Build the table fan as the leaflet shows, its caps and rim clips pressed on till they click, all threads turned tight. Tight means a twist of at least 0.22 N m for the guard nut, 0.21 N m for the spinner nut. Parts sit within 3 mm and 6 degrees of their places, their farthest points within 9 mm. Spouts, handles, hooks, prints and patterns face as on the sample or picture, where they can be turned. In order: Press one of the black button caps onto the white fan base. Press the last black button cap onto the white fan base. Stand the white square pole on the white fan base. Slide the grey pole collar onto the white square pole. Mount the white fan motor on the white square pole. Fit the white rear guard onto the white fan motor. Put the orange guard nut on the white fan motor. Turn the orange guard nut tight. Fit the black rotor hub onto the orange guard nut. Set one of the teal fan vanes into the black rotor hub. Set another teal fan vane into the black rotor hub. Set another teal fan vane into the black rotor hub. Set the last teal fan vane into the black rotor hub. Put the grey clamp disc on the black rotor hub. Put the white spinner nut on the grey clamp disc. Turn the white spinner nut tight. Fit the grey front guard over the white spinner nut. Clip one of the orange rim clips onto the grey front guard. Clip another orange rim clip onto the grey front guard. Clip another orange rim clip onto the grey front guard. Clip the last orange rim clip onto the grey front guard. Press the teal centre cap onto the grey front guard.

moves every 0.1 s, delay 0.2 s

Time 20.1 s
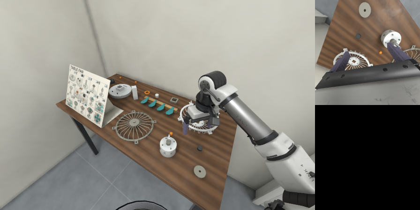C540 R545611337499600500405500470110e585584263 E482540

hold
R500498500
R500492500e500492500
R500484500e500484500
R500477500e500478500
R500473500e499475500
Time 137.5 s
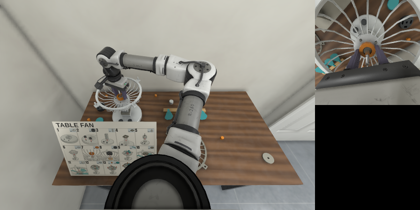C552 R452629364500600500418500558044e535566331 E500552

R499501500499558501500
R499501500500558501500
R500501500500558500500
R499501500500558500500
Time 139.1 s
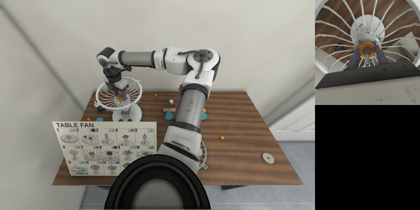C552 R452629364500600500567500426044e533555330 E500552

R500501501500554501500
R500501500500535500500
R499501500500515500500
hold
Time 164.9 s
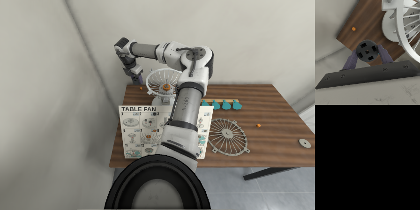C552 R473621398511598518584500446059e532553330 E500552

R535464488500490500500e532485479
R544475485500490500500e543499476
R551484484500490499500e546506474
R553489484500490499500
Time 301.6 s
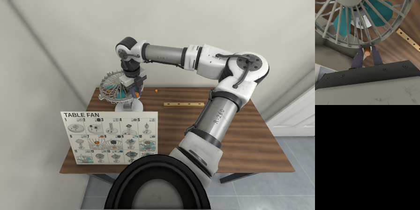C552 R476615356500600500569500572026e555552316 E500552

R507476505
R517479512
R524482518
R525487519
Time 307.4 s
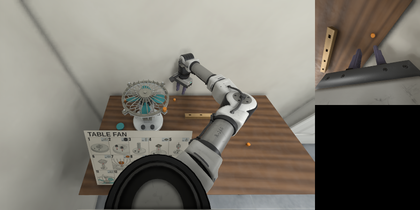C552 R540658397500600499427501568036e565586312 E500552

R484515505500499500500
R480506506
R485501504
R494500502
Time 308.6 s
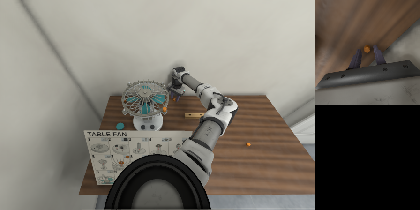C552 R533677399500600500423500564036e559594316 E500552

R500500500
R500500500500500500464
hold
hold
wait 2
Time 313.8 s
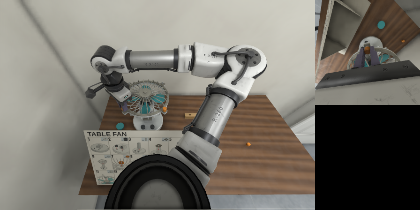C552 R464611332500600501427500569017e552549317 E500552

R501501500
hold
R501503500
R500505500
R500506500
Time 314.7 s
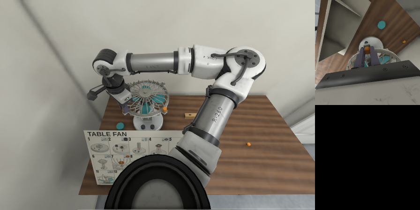C552 R464613332500600501427499569017e553550317 E500552

hold
hold
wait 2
R500498500
R500496500
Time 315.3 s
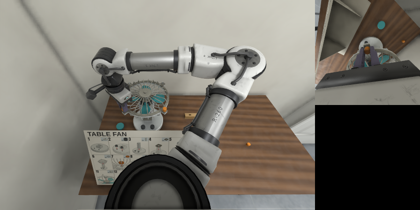C552 R464612332500600501427499569017e552550317 E500552

hold
hold
R500502500
R500504499
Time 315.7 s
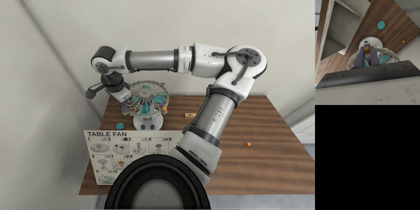C552 R464611332500600501427499569017e552549317 E500552

R500506499
R500506500
R500506500
R499504499501500499500
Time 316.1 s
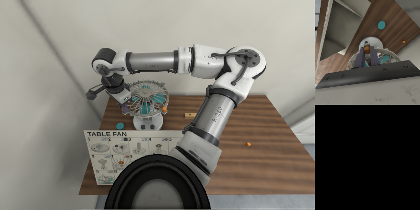C552 R464614332500600501427499569017e553550318 E500552

R499503499
R499501499501500499500
R500501500
hold
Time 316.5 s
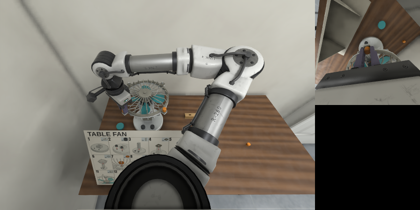C552 R464615332501600502427499569017e552550318 E500552

hold
R500502500
R500504500
R499506499501500499500
R499507499502500498500
R499507499502500497500
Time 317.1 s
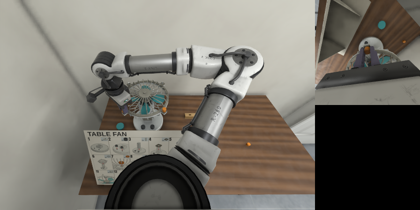C552 R463615332501600502427499569017e551550318 E500552

R499508499502500497500
R499508500503500497500
R500509500
R501510501502500498500
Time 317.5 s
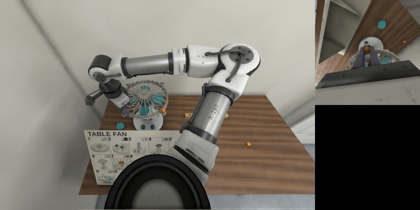C552 R462617331504600505427500569017e548548320 E500552

R502512501502500497500
R503513502503500496500
R503514503503501496500
R504515504503501497500
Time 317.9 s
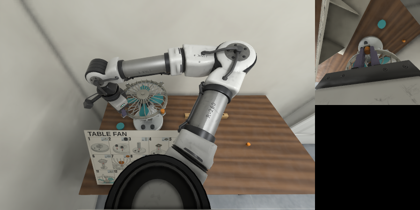C552 R461618330506599508427499568017e546547321 E500552

R501501502499500501500
hold
hold
hold
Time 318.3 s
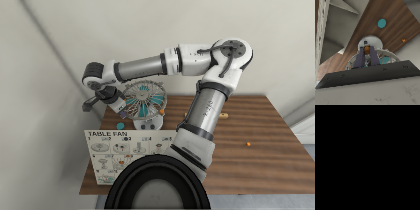C552 R461618330507599509427499568017e546547320 E500552

hold
hold
R502500502498500501500
R504498504497500502500
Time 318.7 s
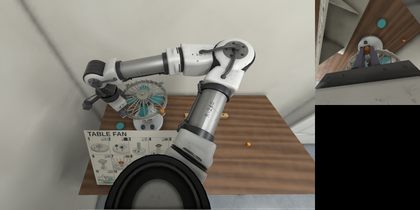C552 R461618330507599509427499568017e546547321 E500552

R505496505495500503500
R505496505495500504500
R505496505495500504500
R505496504495500503510
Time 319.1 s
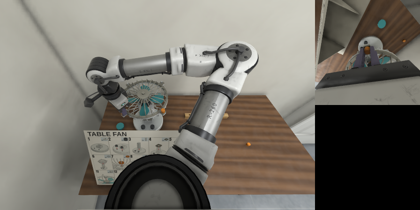C552 R463616331504600505427500568017e550549319 E500552

R504498503497500502509
hold
hold
hold
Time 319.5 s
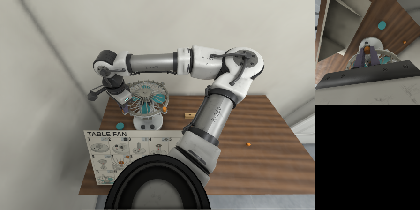C552 R464615333500600500427500568022e553551318 E500552

hold
R500498500500500500510
R500488500
R502478500
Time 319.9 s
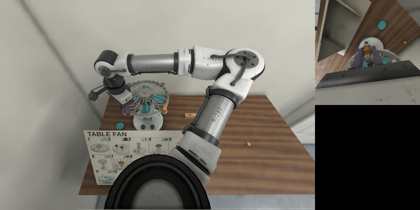C552 R464615333500600500427500568026e553551318 E500552

R511478498
R523485497500501500500
R540492496499503499500
R551496495499504500500
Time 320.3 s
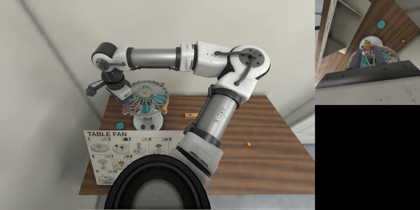C552 R467607332500600500427500568036e557548313 E500552

R557499494500506500500
R559500493500508500500
R559501494500510499500
R558503494499512499500
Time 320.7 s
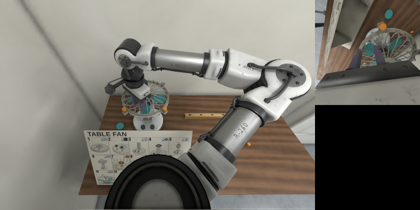C552 R491606330499600500433500575036e574552295 E500552

R557507494499512499500
R557511494500512500500
R557516495500512500500
R555520495500513500500
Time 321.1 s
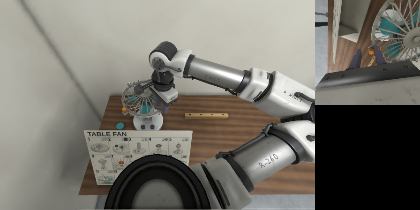C552 R512608328500600499445501583036e586557273 E500552

R554524495500513499500
R553525495500513499500
R552526495500512499500
R552527495500512500500
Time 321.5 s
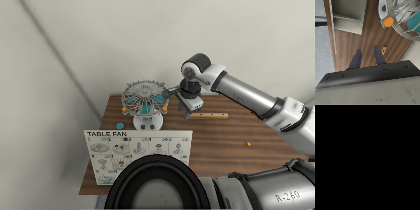C552 R535616325500600500461500592036e591565253 E500552

R552527495500513500500
R552527495500513499500
R551527495500512499500
R551528495500512499500
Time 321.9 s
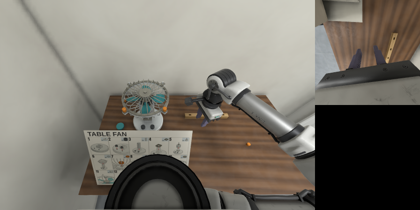C552 R556627323499600499478501598036e591572240 E500552

R552528495501513500500
R552527495501513500500
R552527495500513499500
R552527495500512499500
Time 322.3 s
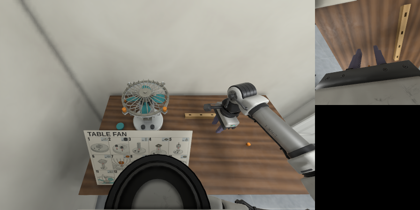C552 R577639321499600500496500600036e590578232 E500552

R552527496500512499500
R552527496501512499500
R552527496501510500500
R552527495501509500500
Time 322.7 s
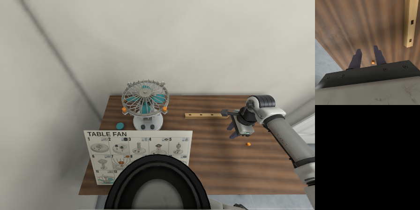C552 R599651319500600499513501599036e590582231 E500552

R551528496500507499500
R549527496500505499500
R541522498
R530517498
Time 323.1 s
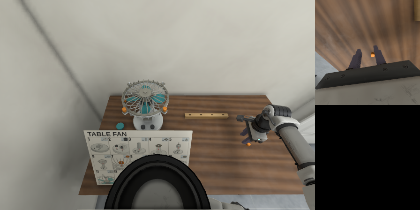C552 R620662317500600499525501597036e590588235 E500552

R515509500
R505503501
hold
hold
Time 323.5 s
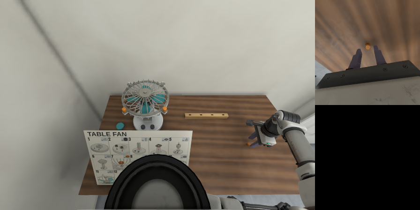C552 R630669316499600499526501597036e590590238 E500552

hold
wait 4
R499510500
R500520499
R500522499
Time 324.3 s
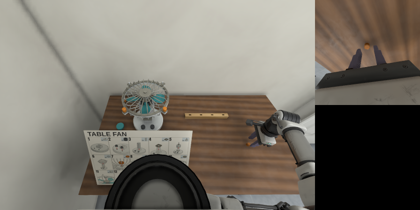C552 R630669316500600500526500597036e590591238 E500552

R501516499e497513500
R500509499e498508499
hold
hold
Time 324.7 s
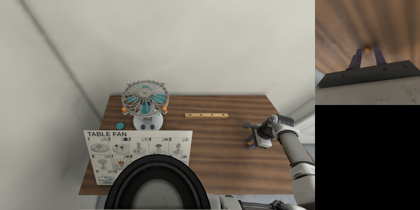C552 R630677315500600500526501597036e589596239 E500552

R500500500500500500464
R500500500
hold
hold
hold
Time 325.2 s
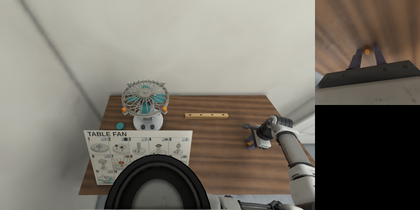C552 R630677315500600500526500597025e589595239 E500552

hold
hold
hold
R498488501
R493476503
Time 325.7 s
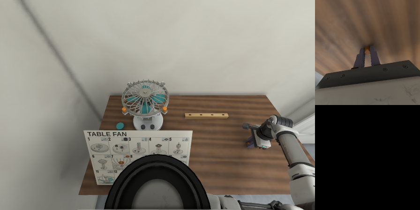C552 R630677315500600500526500597017e589595239 E500552

R480470507500501500500
R466472512
R456472516500502500500
R452472517500503500500
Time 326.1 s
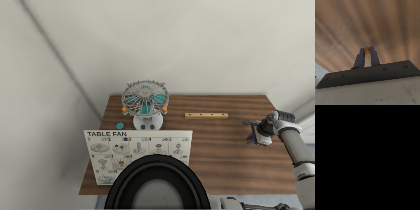C552 R623666318500600500527500596017e590590236 E500552

R450472517500504501500e502489504
R450472518500504501500e502490508
R450472518499504501500e502491511
R450472518499505500500
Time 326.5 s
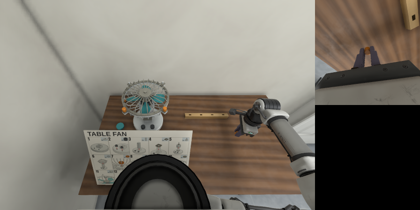C552 R603654325500600500532500595017e591584237 E500552

R450473518500505500500
R450472519500505500500
R450472518500505501500
R451472518500506501500
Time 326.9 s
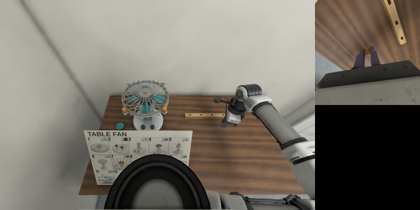C552 R582643333501600500538500592017e592579244 E500552

R451472518500506500500
R450472518500505500500
R450472519500505500500e497488534
R450473518500505501500
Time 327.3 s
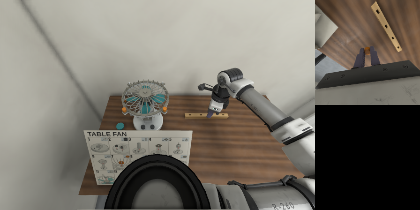C552 R560630341500600500546500589017e591573256 E500552

R451472518500505500500
R451472518500505500500
R450473519500505500500
R449474519500506501500
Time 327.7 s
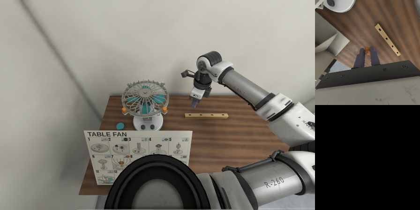C552 R539618349500600500553500585017e588567272 E500552

R449475519500506500500
R449477519500505500500
R447480519501505500500
R446483520501505500500
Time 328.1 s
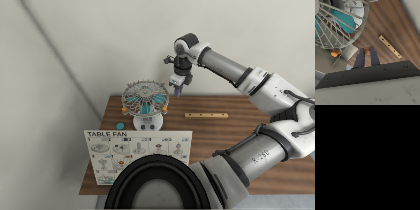C552 R521609356500600499558501581017e580559289 E500552

R445487520501505501500
R445490521500505501500
R445493521500505500500
R444494521501504500500
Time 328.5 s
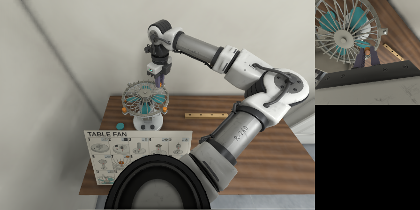C552 R496603365500600499565501576017e566554306 E500552

R444497520501503500500e457499535
R445498520501503501500
R451501518
R459503515
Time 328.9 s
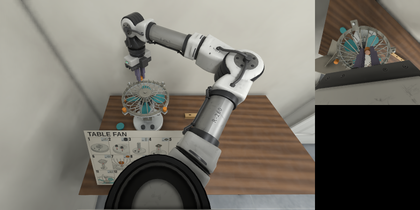C552 R476602372500600499568500573017e548552321 E500552

R474511510
R488517505500501500500
R498514502
hold
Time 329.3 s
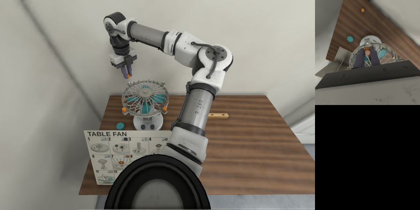C552 R464606377500600499569500572017e538554327 E500552

hold
hold
R500500500
hold
R500503500
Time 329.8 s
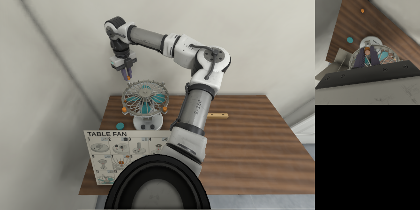C552 R464607377500600500569500572017e538554327 E500552

R499508501
R499511502
R500512502
R500509501500500501500
R500505500
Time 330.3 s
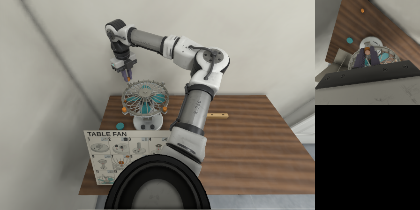C552 R463611377500600499569501572017e538556328 E500552

hold
hold
hold
R500501500
R500503500
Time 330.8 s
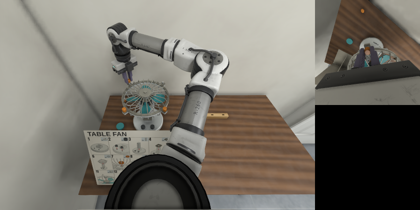C552 R463612377499600499569501572017e539557328 E500552

R500505500
R500506500
R500507500
R499506501499500499500
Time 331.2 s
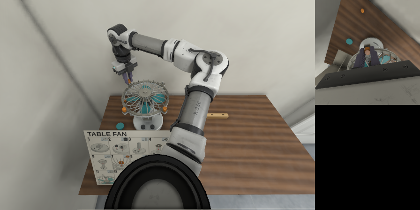C552 R463614377499600499569501572017e539558328 E500552

R499504501
R499502501499500499500
hold
hold
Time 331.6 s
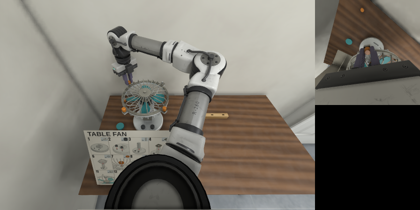C552 R463616378500600498569501572017e538558329 E500552

hold
R499502501499500499500
R498504502498500498500
R497505502498500497500
R497506502498500497500
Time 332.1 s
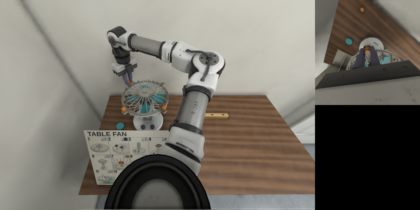C552 R463616378502600496569501572017e536558330 E500552

R498506502498500497500
R499507502498500497500
R499508501497500498500
R500510500497500498500
